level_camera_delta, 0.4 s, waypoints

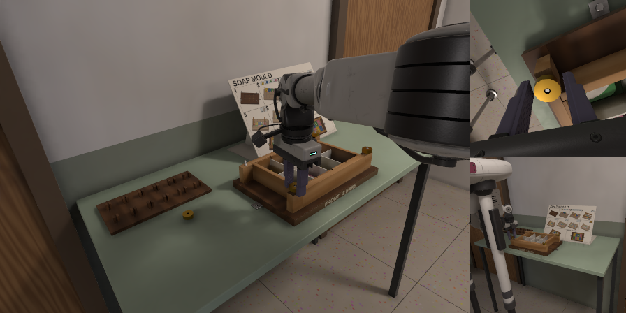R 115 359 563, 0 100 0, -44 0 90, 35. Base. Camera 445, -3 44 90, 100 7 0

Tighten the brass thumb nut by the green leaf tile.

R500500500500413500478 B500500500
